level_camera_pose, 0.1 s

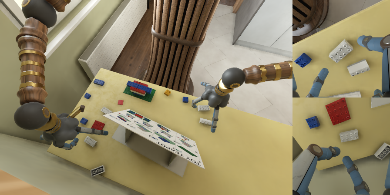R -338 671 139, 0 100 0, 7 0 -100, 14, tips 0 -17 178, 145 0 159, 0 17 179, -146 0 158. L 346 743 325, 0 100 0, 100 0 0, 106, tips 0 62 179, 146 0 158, 0 -63 179, -146 0 157. Base. Camera 1493, 0 89 46, 100 0 0
R416668285500600500507500400014t500500500i500500500m500500500r500500500 L587686331500600500600500500106t500500500i500500500m500500500r500500500 B500500500

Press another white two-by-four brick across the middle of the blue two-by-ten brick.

R416668285500600500506500400021t500494501i501500498m500505500 L586686331500600500600500500105
